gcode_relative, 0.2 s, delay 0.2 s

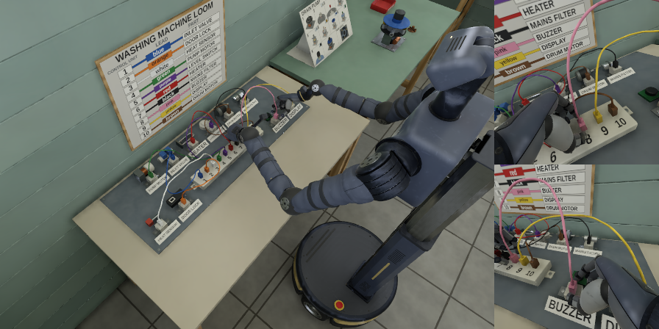R 643 -99 49, -4 62 -78, 100 6 0, 11, tips 17 30 124, 18 66 126, 6 45 63, -10 43 56, -22 42 51. L 665 121 59, 7 -35 -93, -100 -3 -7, 16, tips 15 -25 124, 15 -69 125, 6 -43 73, -10 -40 64, -21 -39 59. Base. Camera 6 826 1194, 38 -44 -81, -73 -69 3

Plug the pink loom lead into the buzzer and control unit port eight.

T1 G91 G1 X0.9 Y-11.9 Z14.9 A0.0 B0.0 C0.0 S15.8
T1 M100 (thumb) -1.2 -0.1 0.0
T1 M100 (index) -0.5 -1.0 -0.2
T1 M100 (middle) 0.0 -0.4 1.8
T1 M100 (ring) -0.3 -0.2 4.1
T1 M100 (little) 0.1 -0.7 1.5
T2 G91 G1 X-1.9 Y7.4 Z19.5 A0.0 B0.0 C0.0 S16.3
